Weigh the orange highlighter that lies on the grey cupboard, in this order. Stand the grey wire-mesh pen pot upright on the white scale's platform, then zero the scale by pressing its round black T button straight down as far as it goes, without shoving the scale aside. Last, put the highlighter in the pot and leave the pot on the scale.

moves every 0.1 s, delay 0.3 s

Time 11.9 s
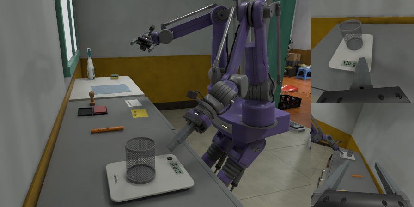C518 R483521535487512402407463507080e590482592 L509589412428558462453500588005e598486494

L469492547499507503500
L469495548499507503500
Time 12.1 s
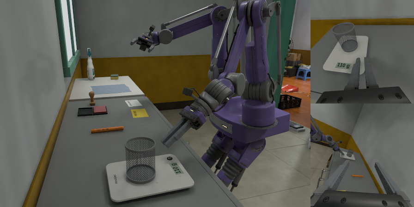C518 R483521535487512402407463507080e590482592 L505587417427558464455500589026e599485497

L469498548499507503500
L469500548499507503500
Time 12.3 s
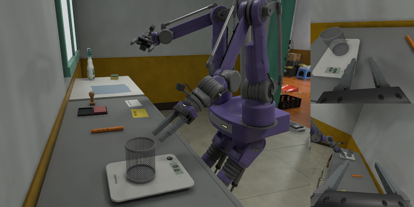C518 R483521535487512402407463507080e590482592 L497585430424556468461500592042e600485500

L469503547500507502500
L469506547500507502500
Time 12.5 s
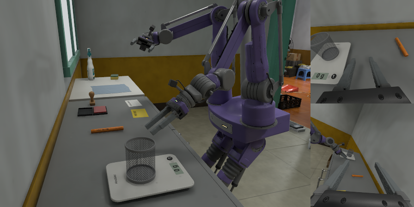C518 R483521535487512402407463507080e590482592 L490584440421554471466500594042e599485501

L469508547500507503500
L471510545499507503500
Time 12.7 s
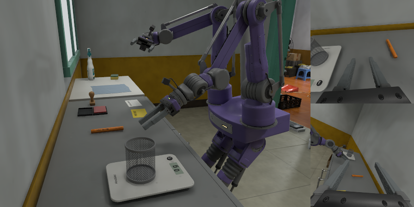C518 R483521535487512402407463507080e590482592 L484585450419553475470500595042e598485501

L473511541499507502500
L480509531500505501500
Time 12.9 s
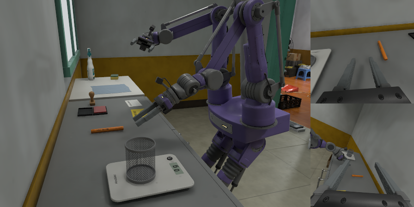C518 R483521535487512402407463507080e590482592 L479586457417552478474500596042e594486501

L487506521500503501500
L494503510
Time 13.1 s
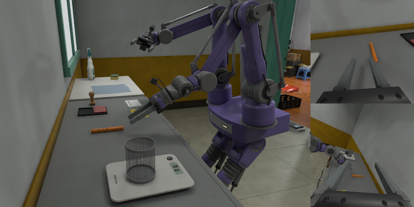C518 R483521535487512402407463507080e590482592 L472588467415550481478500598042e589488501

hold
L500500500
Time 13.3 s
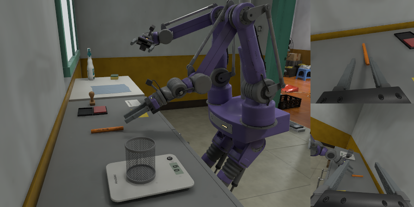C518 R483521535487512402407463507080e590482592 L468590472414549484481500598042e586489501

hold
L499501500
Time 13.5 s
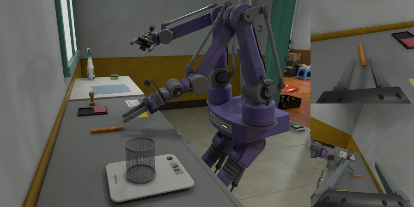C518 R483521535487512402407463507080e590482592 L467590474414549484482500598042e586489501

L495506499
L490512498
L487517497
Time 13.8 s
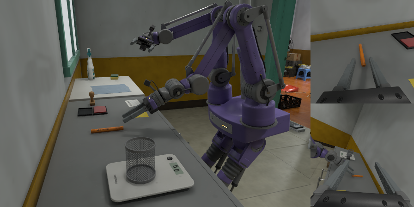C518 R483521535487512402407463507080e590482592 L467590474414549484482500598042e586489501

L488518497
L491516498
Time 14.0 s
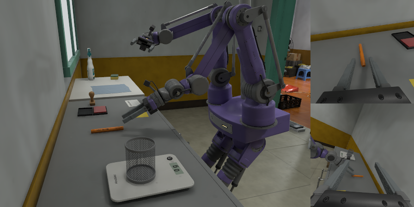C518 R483521535487512402407463507080e590482592 L466592474414549484482500598042e582491500

L495513499
L498508500
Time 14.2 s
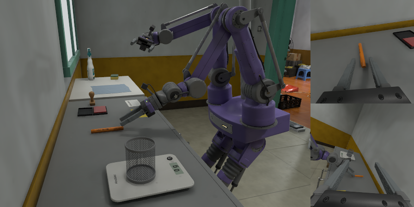C518 R483521535487512402407463507080e590482592 L463597473414548484482500598042e578494499

hold
hold
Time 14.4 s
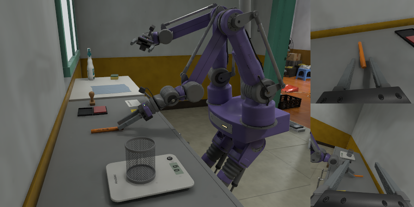C518 R483521535487512402407463507080e590482592 L461600473414548484482500598042e575496498

L500500500
L500500500500501500460
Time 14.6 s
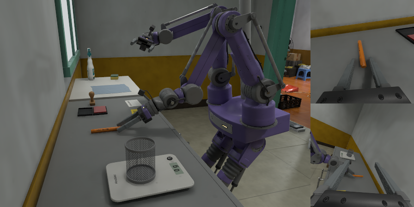C518 R483521535487512402407463507080e590482592 L461600473414549484482500598042e574496498

L500500500500501500460
L500500499500500500460
L500500500500500500468
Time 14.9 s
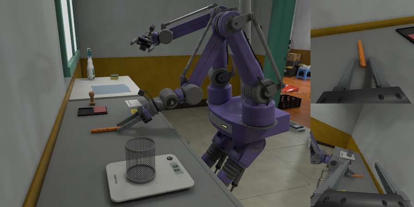C518 R483521535487512402407463507080e590482592 L461600473414549485483500598042e574496498

hold
hold
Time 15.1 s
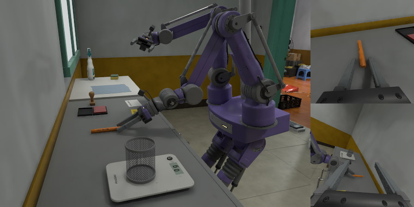C518 R483521535487512402407463507080e590482592 L461600473414549485483500599018e574496498

L500499500
L500490499
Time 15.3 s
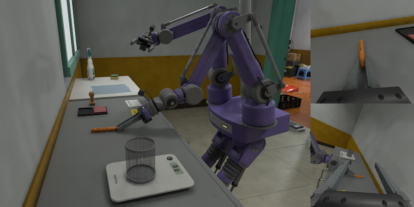C518 R483521535487512402407463507080e590482592 L461600473414548485483500599015e574496498

L501479498
L504467493500500497500
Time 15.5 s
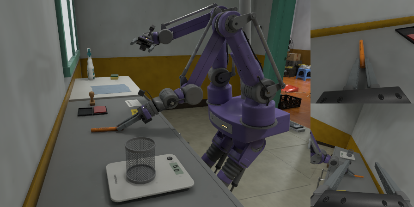C518 R483521535487512402407463507080e590482592 L461600473414549485483500599015e574496498

L508459486500500495500
L514460475499500491500
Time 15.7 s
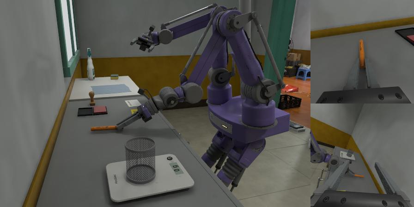C518 R483521535488512402407463507080e590482592 L461594472414549485483500599015e578494499

L519466465498500487500
L521472459498500485500
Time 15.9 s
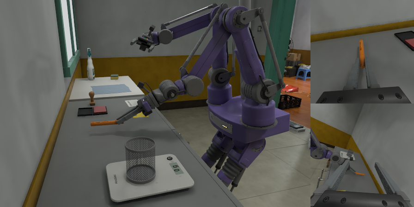C518 R483521535488512402407463507080e590482592 L463587470416553485483501599015e586489500

L523475456498499484500
L524475456498499484500
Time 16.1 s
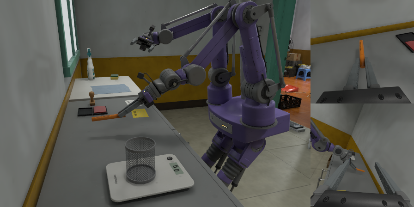C518 R483521535488512402407463507080e589482592 L468578460423562485484504599015e594486502

L525475456498500483500
L525475456498500483500
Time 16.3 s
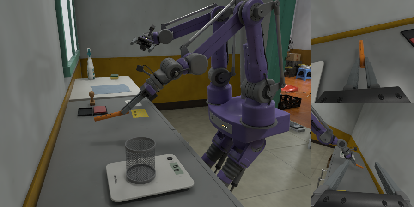C518 R483521535488512402407463507080e590482592 L473573451432571483484507598015e598485502

L524475455498500483500
L524475455498500483500
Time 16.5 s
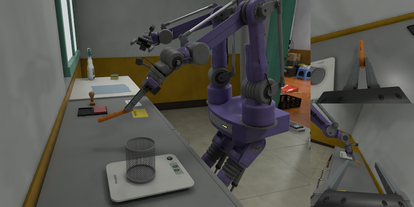C518 R483521535488512402407463507080e590482592 L479568442441579483485510598015e600484502

L525475456498500484500
L525475456498500484500
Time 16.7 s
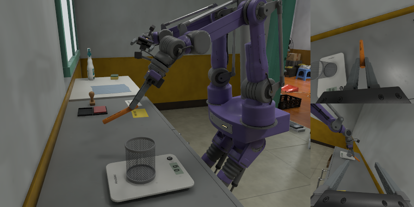C518 R483521535488512402407463507080e590482592 L484562432451585482487513598015e599485501

L525474456498500483500
L525474456498499483500
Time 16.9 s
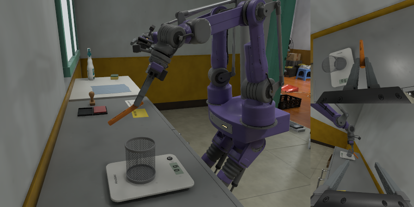C518 R483521535487512402407463507080e590482592 L488558425459589481488515598015e596486498

L525475456498499483500
L525480456498500483500
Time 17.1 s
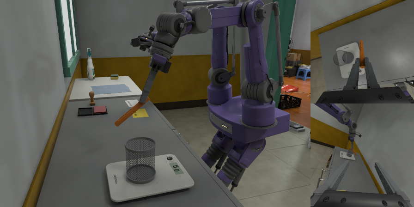C518 R483521535487512402407463507080e590482592 L495551414473594480491518598015e593488494

L523487460498500485500
L515501473498500490500
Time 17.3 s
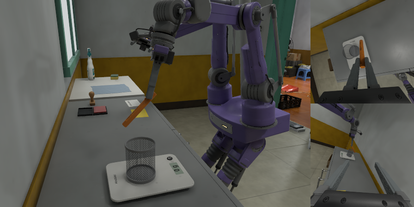C518 R483521535487512402407463507080e590482592 L499547407482596480492519598015e588491488

L507511487499500495500
L502509497
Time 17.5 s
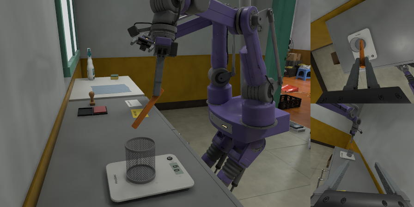C518 R483521535487512402407463507080e590482592 L504544398494598479495521598015e583496481

L500503500
hold
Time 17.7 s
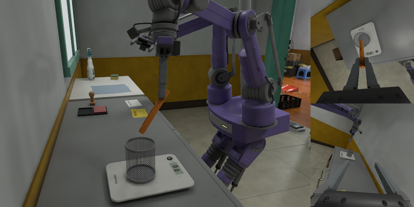C518 R483521535487512402407463507080e590482592 L506546395498598478496522597015e582497479

hold
L497507498501500499500
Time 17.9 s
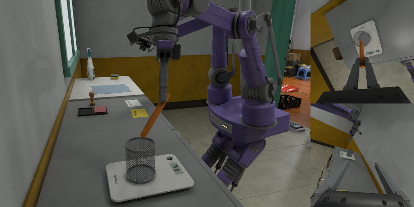C518 R483521535487512402407463507080e590482592 L506547395498598478496522597015e582497479

L494516497502500497500
L491524495504500495500
L489529494505500494500
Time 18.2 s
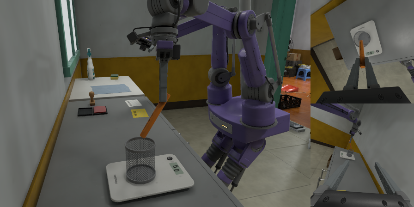C518 R483521535487512402407463507080e590482592 L506548394498598478496522598015e581498479

L489531494506500494500
L489531494505500495500
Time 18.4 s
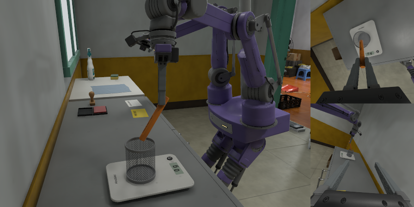C518 R483521535487512402407463507080e590482592 L504553393502598481497519598015e578501476

L490528495504500496500
L491523496
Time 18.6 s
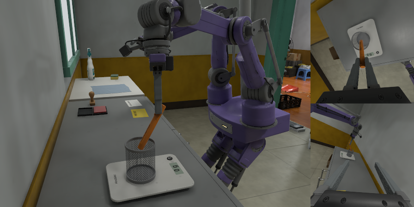C518 R483521535487512402407463507080e590482592 L502559392506599485497515599015e573507471

L492517498501500499500
L494513499
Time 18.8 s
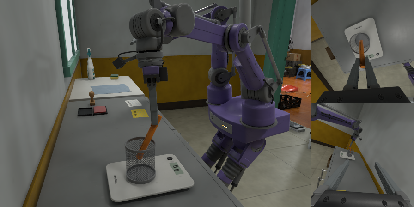C518 R483521535487512402407463507080e590482592 L500564391509599488498513599015e570513468

L497507499
hold
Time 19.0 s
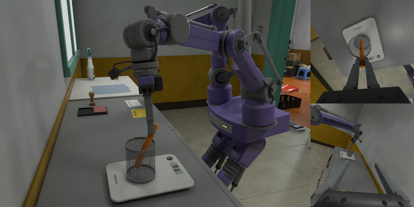C518 R483521535487512402407463507080e590482592 L498569390510599489498511599015e568516466

hold
hold
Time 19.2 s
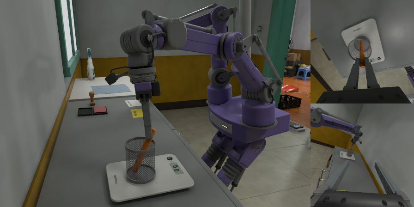C518 R483521535487512402407463507080e590482592 L497571390510599489498511599015e567517466

L500500500500500500531
hold
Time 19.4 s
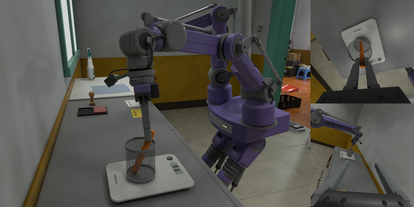C518 R483521535487512402407463507080e590482592 L497571390510599489498511599015e567517466

hold
hold
hold
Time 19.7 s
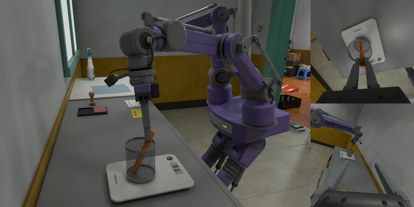C518 R483521535487512402407463507080e590482592 L497571390510599489498511599033e567517466

hold
L501496500
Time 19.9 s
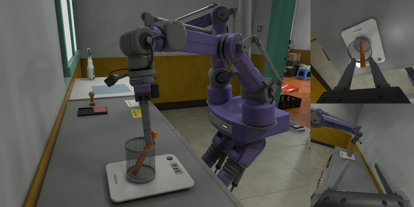C518 R483521535487512402407463507080e590482592 L497571390510599489498511599046e567517466

L504488500500500502500
L507479500500500504500
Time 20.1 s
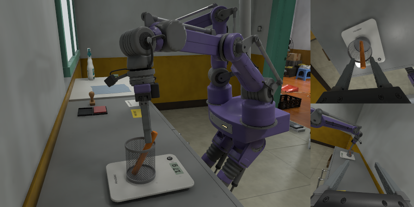C518 R483521535487512402407463507080e590482592 L497571390510599489498511599046e567517466

L510473501500501505500
L514468501500501507500
